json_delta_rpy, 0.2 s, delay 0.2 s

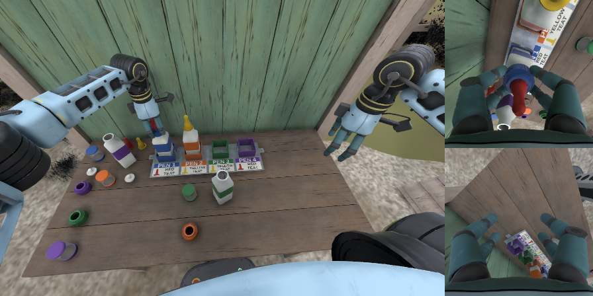R 345 -411 240, 0 1 -100, -73 68 0, 67, tips 19 -42 131, 19 42 131, -19 42 131, -19 -42 131. L 600 111 174, 0 0 -100, -99 -16 0, 33, tips 19 24 130, 19 -25 131, -19 -24 130, -19 25 130. Base. Camera 127 -20 614, 60 -14 -79, -24 -97 0

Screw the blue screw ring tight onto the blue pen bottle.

{"right": {"grip": 0.61}, "left": {"position": {"x": 0.3, "y": 0.0, "z": -0.2}, "rotation": {"roll": 0.1, "pitch": 0.0, "yaw": 16.5}, "grip": 0.41, "thumb": {"thumb_x": 0.1, "thumb_y": 3.2, "thumb_z": 0.0}, "index": {"index_x": 0.0, "index_y": -2.7, "index_z": 0.1}, "middle": {"middle_x": 0.0, "middle_y": -2.2, "middle_z": 0.0}, "ring": {"ring_x": 0.0, "ring_y": 2.2, "ring_z": 0.0}}}
